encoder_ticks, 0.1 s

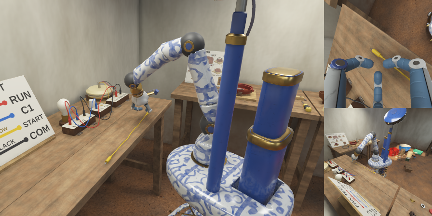R joints -24 14 -3 116 -45 56 -67, 489 8 54, 26 -54 -80, -35 72 -60, 23, tips 0 -19 133, 17 10 133, -17 10 132. Torso joints 358. Base. Camera -370 763 542, 64 -66 -39, -71 -70 3
1777,2213,2018,3363,1534,2688,1289,23,0,-19,133,17,10,133,-17,10,132,358,0,0,2048

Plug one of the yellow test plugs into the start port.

1775,2221,2017,3371,1522,2680,1300,23,0,-19,133,17,10,132,-17,10,133,358,0,0,2048
